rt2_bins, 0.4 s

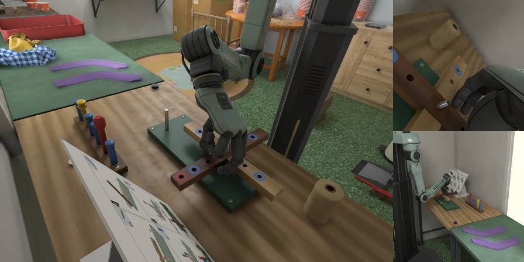R 91 474 80, 13 24 -96, -85 52 2, 47, tips 19 23 148, 31 89 150, 8 89 149, -13 48 78. Base. Camera 23 869 448, 23 -77 -59, -94 -32 5

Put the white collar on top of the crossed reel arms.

0 127 126 141 128 128 128 153 128 129 128 128 128 128 128 128 128 128 128 129 128 128 128
